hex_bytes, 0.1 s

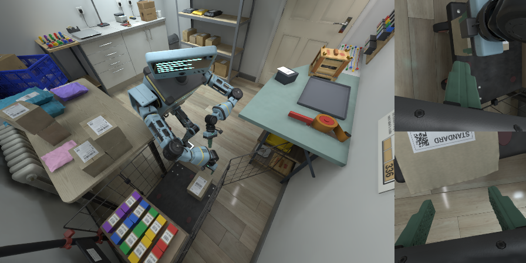R 66 1069 473, -14 99 -6, -83 -9 55, 72. L 83 901 595, -2 83 -55, -74 -38 -55, 0. Base. Camera 1490, -1 77 64, 100 2 0

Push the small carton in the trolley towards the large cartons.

7D07EF89E8008008005928007F97D0800800800FF3800800800
